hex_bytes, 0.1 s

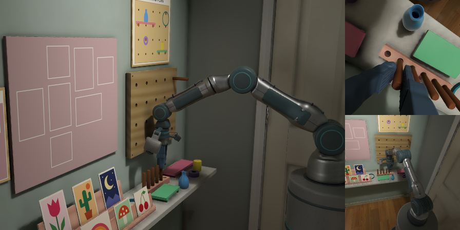R -39 567 1679, -1 100 1, -20 0 -98, 14. Base. Camera 665, 0 19 98, 100 -2 0

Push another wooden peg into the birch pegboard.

82779379082574F81CFFF800800800
